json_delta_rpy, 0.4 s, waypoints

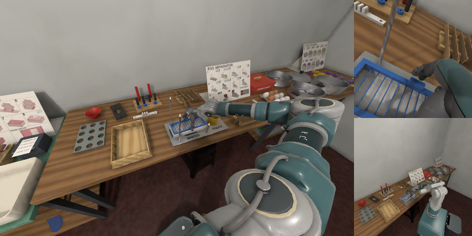R 496 -402 72, 7 22 -97, 97 -26 1, 96, tips 15 -12 123, 24 105 124, 6 106 125, -10 40 66, -22 39 59. Base. Head -35 45. Camera 119 -53 625, 58 -40 -71, -57 -82 0

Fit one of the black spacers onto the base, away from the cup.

{"arm": {"position": {"x": 0.1, "y": 0.0, "z": 66.8}, "rotation": {"roll": 0.1, "pitch": 0.1, "yaw": 0.0}, "thumb": {"thumb_x": 0.1, "thumb_y": 0.6, "thumb_z": 0.1}, "index": {"index_x": -0.1, "index_y": -0.2, "index_z": 0.3}, "middle": {"middle_x": 0.0, "middle_y": 0.1, "middle_z": -0.1}, "ring": {"ring_x": -0.1, "ring_y": -0.2, "ring_z": -0.3}, "little": {"little_x": 0.1, "little_y": 0.1, "little_z": -0.2}}, "base": {"forward": 0.0, "left": -0.1, "turn_left": 0.0}}
